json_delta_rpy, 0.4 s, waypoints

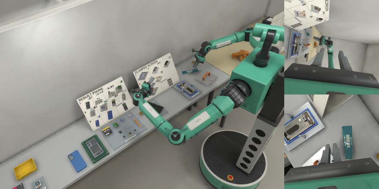R 602 -164 116, 24 36 -90, 84 -55 0, 8. L 619 349 289, 20 -98 0, 0 0 100, 41. Base. Camera -225 1181 1357, 54 -45 -71, -71 -70 -9

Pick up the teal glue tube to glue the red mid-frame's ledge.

{"right": {"position": {"x": -0.1, "y": 0.2, "z": 0.2}, "rotation": {"roll": 0.0, "pitch": 0.1, "yaw": 0.0}, "grip": 0.05}, "left": {"position": {"x": -0.2, "y": 0.1, "z": 0.1}}}
